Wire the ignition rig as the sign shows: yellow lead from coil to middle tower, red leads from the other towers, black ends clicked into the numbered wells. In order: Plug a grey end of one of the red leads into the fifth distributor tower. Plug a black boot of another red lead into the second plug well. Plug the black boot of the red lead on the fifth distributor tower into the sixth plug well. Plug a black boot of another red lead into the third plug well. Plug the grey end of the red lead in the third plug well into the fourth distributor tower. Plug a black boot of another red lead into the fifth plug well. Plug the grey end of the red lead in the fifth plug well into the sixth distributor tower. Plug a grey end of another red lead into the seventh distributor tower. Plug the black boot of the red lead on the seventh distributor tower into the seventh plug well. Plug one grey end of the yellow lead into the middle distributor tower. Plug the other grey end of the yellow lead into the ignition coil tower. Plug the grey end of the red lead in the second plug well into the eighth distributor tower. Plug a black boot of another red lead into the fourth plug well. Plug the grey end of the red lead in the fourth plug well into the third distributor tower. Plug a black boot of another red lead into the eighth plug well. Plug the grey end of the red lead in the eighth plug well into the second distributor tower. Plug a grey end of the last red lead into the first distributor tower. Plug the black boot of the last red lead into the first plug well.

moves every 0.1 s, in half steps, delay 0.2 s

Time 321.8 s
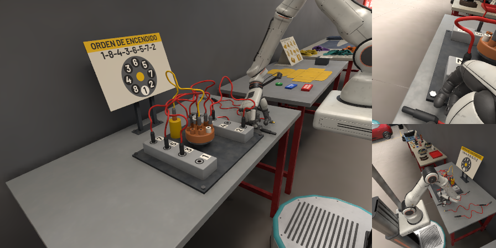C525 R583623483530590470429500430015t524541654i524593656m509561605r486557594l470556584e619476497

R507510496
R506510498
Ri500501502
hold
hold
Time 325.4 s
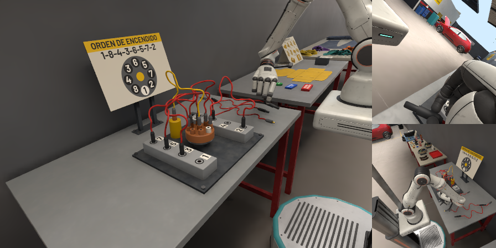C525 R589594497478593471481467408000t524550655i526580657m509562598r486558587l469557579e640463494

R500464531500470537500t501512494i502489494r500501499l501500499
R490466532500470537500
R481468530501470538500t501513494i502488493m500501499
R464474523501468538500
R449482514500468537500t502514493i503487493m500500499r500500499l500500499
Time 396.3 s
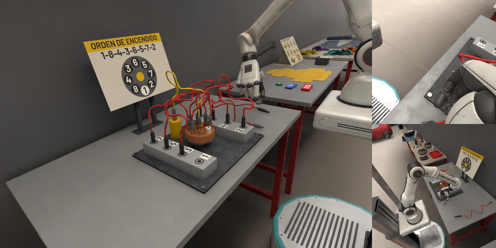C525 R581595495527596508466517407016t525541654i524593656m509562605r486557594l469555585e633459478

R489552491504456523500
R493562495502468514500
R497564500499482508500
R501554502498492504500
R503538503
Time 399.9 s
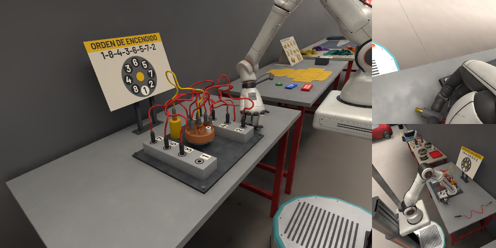C525 R577624493507598516494516401000t525550654i526580656m509562596r486557586l470557578e618470485

Rt500500499i500499500m500500502r500499502l500499502
Rt500499500i500501500
Rt500499500i500502500m500500502
Rt500499500i500502499l501500500
Rt500498500i499502499
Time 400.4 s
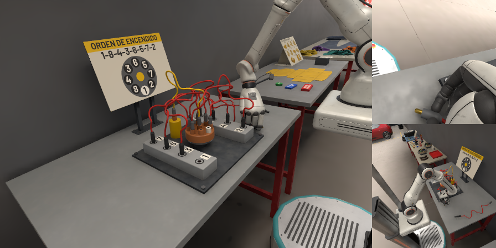C525 R577624493507598516494516401003t524548654i526582657m509562597r486557587l470557578e618470485

Rt500496499i499503499
hold
Rt500499500i499503500m500500503r500500502l500500502
Rt500501501m500499504r500500503l500499503
R501500502m500499505l500498504
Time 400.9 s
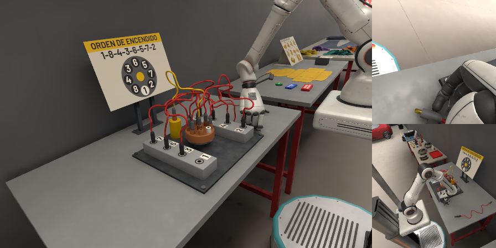C525 R577624493507598516494516401008t524545654i525586656m510562599r487557588l470557579e618470485

R501504502m499500503r500500503l500499503
R503506500i500501500m499500503r499500503l500500503
Rm499501503
Rm500501503r500501502
hold
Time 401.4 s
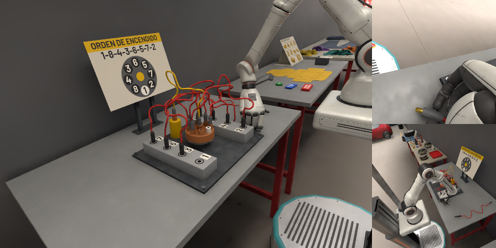C525 R577625493507598516494516401008t524546655i525588656m509561604r486556592l469556584e617471485

Ri500499500
Rt500505500i500495500
hold
Ri500495500
Rt500498500i500499500
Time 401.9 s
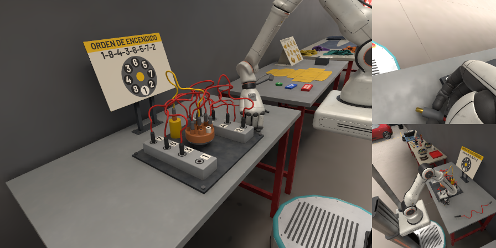C525 R577625493507598516494516401003t524549655i525585657m509562605r486557594l470556584e617471485

Rt501508496i502490495m500500498r499500498l501500499
Rt503520489i504480488m500499495r499500496l501501496
Rt504528484i506474483r500500496
Rt504528485i506474484m500500495r500500496l501501496
Rt504527486m500500495r500500496l501501497
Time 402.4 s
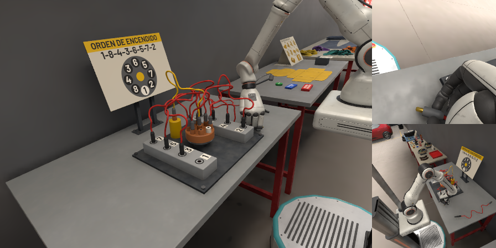C525 R577625493507598516494516401000t525551653i526582655m509561601r486557590l470557581e617471485

Rr500501496l501501497
Rm500500496r500501496l500501497
Rm500500496r500501496l500501497
hold
R501482502m500501496r500501496l500501497
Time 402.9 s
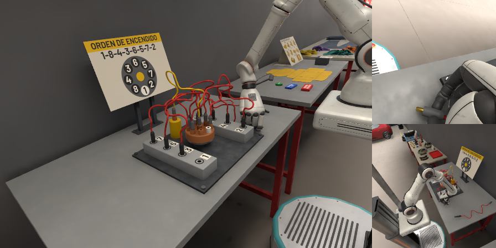C525 R577625493507598516494516401000t525551653i526582655m509561593r486558584l470558575e617471485

R503456503
R502428511501504504500
R504410526505510509500m500502498r499502498l500500499
R501398538508518509500
R498398541508522506500
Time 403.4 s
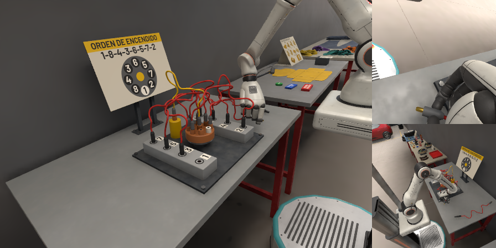C525 R577611497504598517490518402000t525551653i526582655m509563590r486559580l469559573e627463481

R490398538510526505500
R485394531513528502500
R479394515513530500500
R472392501516532500500
R467398483516532500500
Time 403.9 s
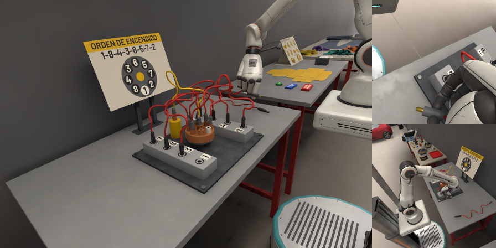C525 R573582506504596526466526410000t525551653i526582655m509564589r486560579l469559572e645453469

R460404469517530501500
R455410454518530503500
R455418444520528504500
R455426438521524506500
R454434434521520509500
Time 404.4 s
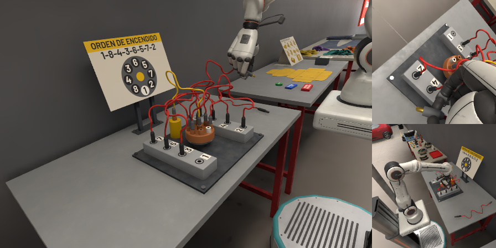C525 R563556497512591540441539429000t525551653i526582655m509564589r486560579l469559572e659449457

R452442428520518512500
R452448425521514516500
R451454421520512520500
R451462418520508523500
R452476420519504526500
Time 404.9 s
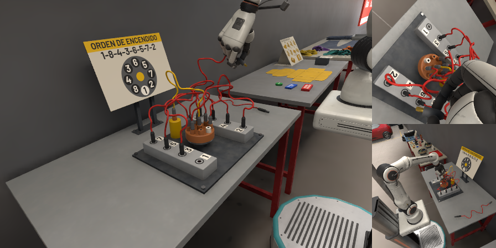C525 R547539475509581558425543451000t525551653i526582655m509564589r486560579l469559572e664449453

R454488421518502527500
R458502426516502528500
R461516433515500527500
R466528442514498525500
R470538452511496525500
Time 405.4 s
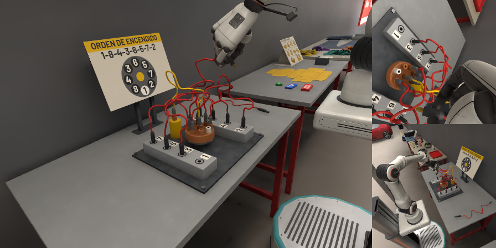C525 R533538454491570571414531459000t525551653i526582655m509564589r486560579l469559572e661449452

R475544461510496523500
R479550466508498522500
R480554470508498522500
R479560476510496523500
R480568477510498523500
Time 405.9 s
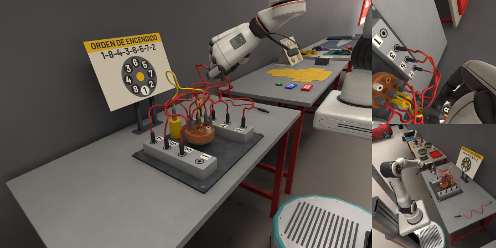C525 R525548444478561576410517459000t525551653i526582655m509564589r486560579l469559572e652450447

R479576479508498525500
R477586483509500526500
R477598488509500526500
R469602498508500522500
R465598517506498513500
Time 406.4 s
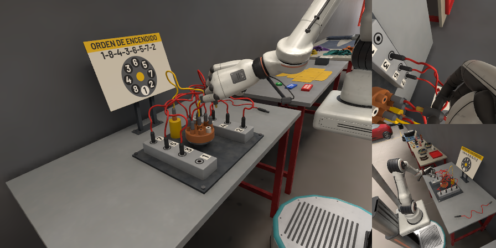C525 R518570437464549580409499460000t525551653i526582655m509564589r486560579l469559572e632458435

R464582538502498506500
R468554559
R475526563
R483510551
R490504535
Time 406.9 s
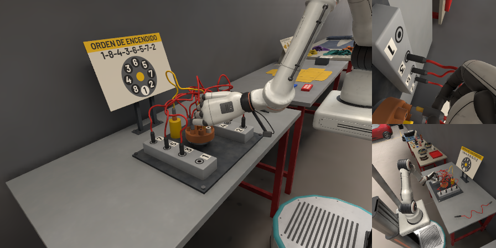C525 R507587446460545580409494459000t525551653i526582655m509564589r486560579l469559572e614469432

R498502520
R502500509
hold
hold
hold
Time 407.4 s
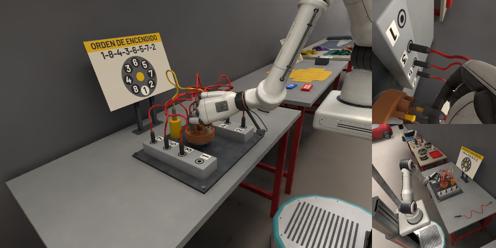C525 R506588450460545580409494459000t525551653i526582655m509564589r486560579l469559572e613469434

hold
R502500506
hold
R503498503
hold
hold
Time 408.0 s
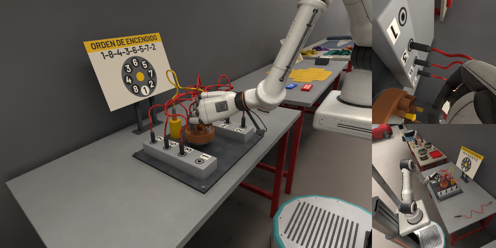C525 R506588450461545580409494459000t525551653i526582655m509564589r486560579l469559572e613469434

R503504500
R503512500498500501500
R503512500
R501510502
R501508502
R501508502
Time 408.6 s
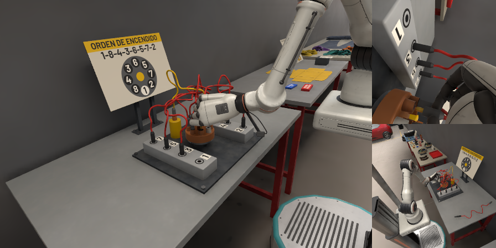C525 R506591450460545580409493459000t525551653i526582655m509564589r486560579l469559572e611471433

hold
R503500500
hold
hold
R501500502
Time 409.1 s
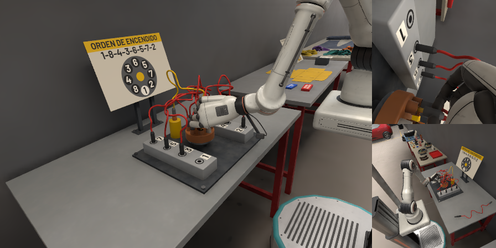C525 R506592450460545580409493459000t525551653i526582655m509564589r486560579l469559572e610471433

R501504502
R501508502
R501510502
R504512502
R504514505
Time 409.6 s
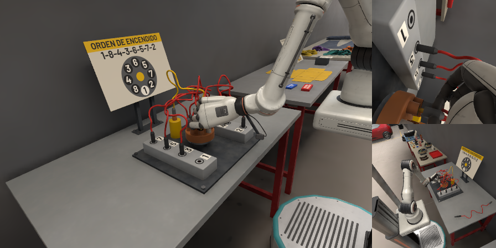C525 R506594450460545580409493459000t524551653i526582655m509564589r486560579l469559572e610472433

R504514505
R504518505
R507520505
R508522506
R507524508
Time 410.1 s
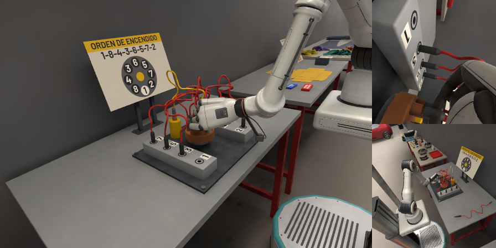C525 R506595450460545580409492459000t523552653i526582655m509564589r486560579l469559572e608473433

R506524508
R508528509
R506530510
R508532512
R508536512
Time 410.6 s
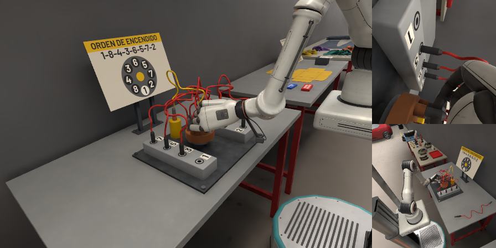C525 R506596450460546579409491459000t520552651i526582655m509564589r486560579l469559572e607474432

R508538512
Rt509524489r500501500
hold
R498500501500500500500
hold
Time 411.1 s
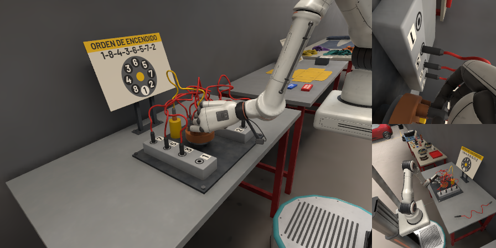C525 R506597450460546579409490459000t517553650i526583655m509564589r486561579l469559572e607475432

R498504504
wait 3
R501502504t505514494i503485492
R503500503t500501500i500498500
Rt500499500i500501500
Rt500499500
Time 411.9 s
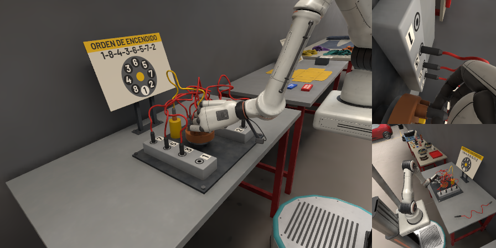C525 R506597450459546579409490459000t518552651i526583656m509564589r486561580l469559572e608474432

Rt501499499i500501499
R503498503t501498500i500502499
R504496499t502491503i499508500m500499505r500499502l500499502
R506496495t504490503i499509500m500499508r500499505l500499505
R510494487t505494502m500499508r500498505l501498505
R512490480t504498501i500501501m500500509r500498509l501498508
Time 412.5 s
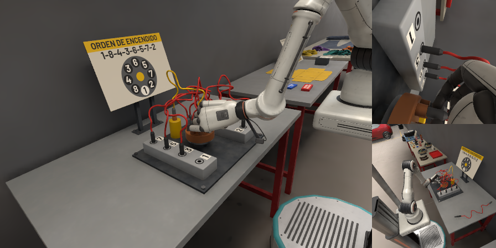C525 R506597450460546579409490459010t519545653i525590656m509563592r486560581l468559574e608474432

R515486471m500499508r500499506
R517486470m500499507r500501505l500500504
R511492482r500500503l501500502
hold
R501498502r500499502l501499501
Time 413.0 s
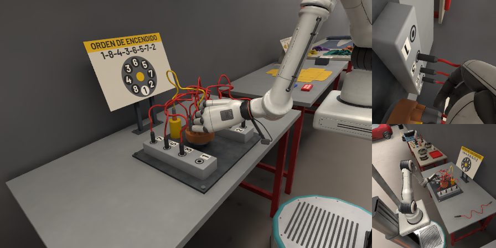C525 R510594443459546579409490459015t524541654i525593657m509562605r486559591l469557583e611472429

Rr500499502l501499501
hold
Rl500500501
R503500500
R502500499
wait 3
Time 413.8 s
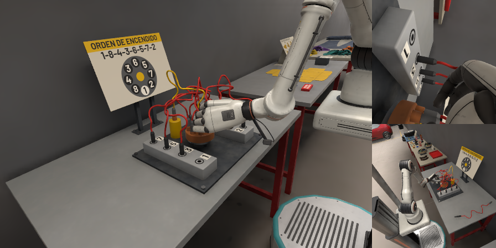C525 R510594443460546579409490459015t524541654i525593657m509562605r486557594l470555585e611472429

R515494471
R526490444498502501500
R528488437492514509500
R521488451482526518500
R515492469475532524500
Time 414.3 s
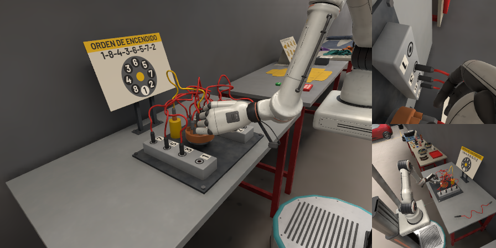C525 R514593433461547579408486463015t524541654i525593657m509562605r486557594l470555585e614472423

R512494480475536526500
R510494487475538526500
R508494488475538526500
R508494491475538526500
R509494489475538526500
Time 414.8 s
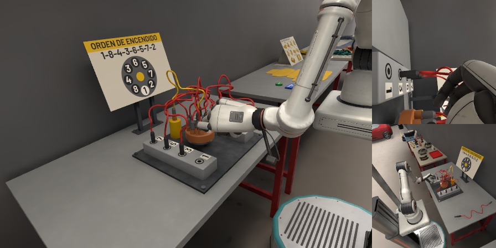C525 R517592427475559577409459502015t524541654i525593657m509562605r486557594l470556585e613478415

R511494491475538526500
R510492494475536526500
R512494495475536526500
R513494494472538526500
R513494494474536525500
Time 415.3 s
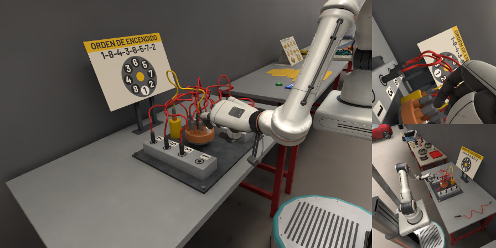C525 R521591424485574566434443549015t524541654i525593657m509562605r486557594l470556585e611482411

R514494498475536526500
R516494500475538526500
R516492500474538525500
R517492498474536525500
R517492498472536526500
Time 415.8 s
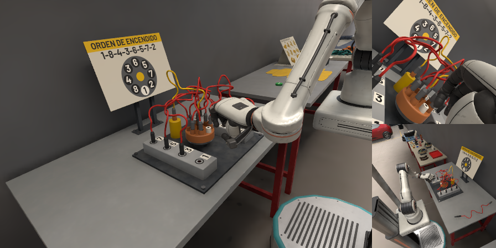C525 R524590422485584552467446578015t524541654i525593657m509562605r486557594l470556585e610483411

R521492500472536526500
R523492502472536526500
R522490505473536523500
R521488506473536523500
R521486509471536525500
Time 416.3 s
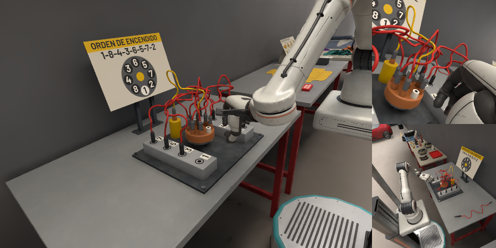C525 R529589421477591535509466594015t524541654i525593657m509562605r486557594l470556585e612478415

R520484512473536523500
R519484510477532520500
R516488507480526517500
R511490504486518512500
R508492503491512508500
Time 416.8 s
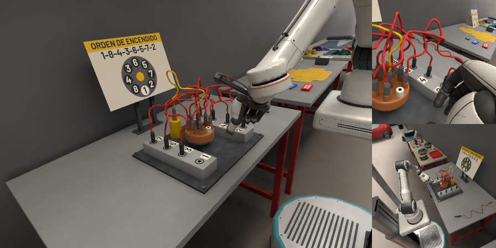C525 R534586422466591522543494590015t524541654i525593657m509562605r486557594l470556585e617471422

R506496500495506504500
hold
hold
R501498502
B500499500
B496491500
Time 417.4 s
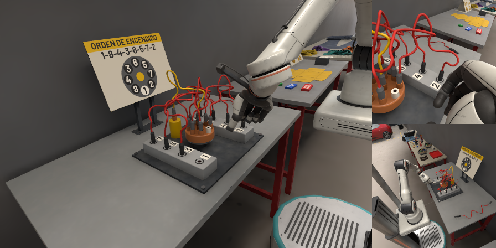C525 R534585422463591521548500588015t524541654i525593657m509562605r486557594l470556585e618469423

B491477500
B486465500
B485461500
B487466500
B492479500
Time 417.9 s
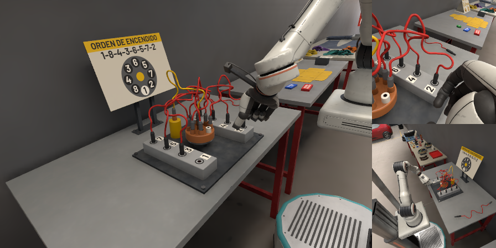C525 R545585428464591521548500588015t524541654i525593657m509562605r486557594l470556585e631469430

hold
hold
hold
hold
hold
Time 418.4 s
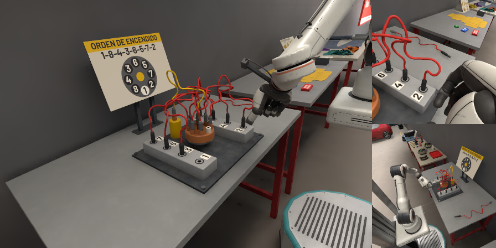C525 R552585431463591520548500588015t524541654i525593657m509562605r486557594l470556585e635469432

hold
hold
R513472515
R524442532
R531418552500502500500
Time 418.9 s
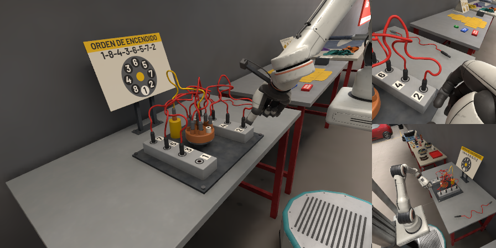C525 R553583433463591521548499588015t524541654i525593657m509562605r486557594l470556585e637468434

R532412568500504500500
R526418583499506498500
R519428597500508497500
R510446610502508499500
R501464618502508499500
